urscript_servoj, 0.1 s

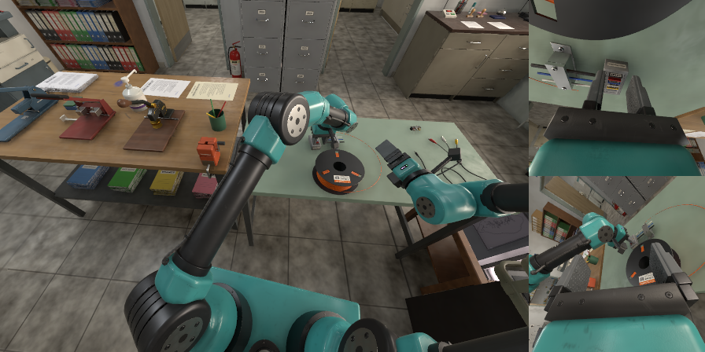R joints 22 15 134 129 52 46, 523 -264 262, 92 36 -15, 18 -74 -64, 94. L joints -27 67 67 -31 53 63, 759 -77 71, 15 5 -99, -30 96 0, 36. Camera 42 16 693, 59 13 -80, 22 -98 0
servoj([0.3869, 0.2550, 2.3394, 2.2534, 0.9066, 0.8028]) # right
rq_move(0) # right
servoj([-0.4719, 1.1707, 1.1687, -0.5459, 0.9218, 1.1062]) # left
rq_move(159) # left

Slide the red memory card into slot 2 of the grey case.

servoj([-0.4991, 1.0899, 1.3609, -0.7844, 0.7899, 1.3406]) # left
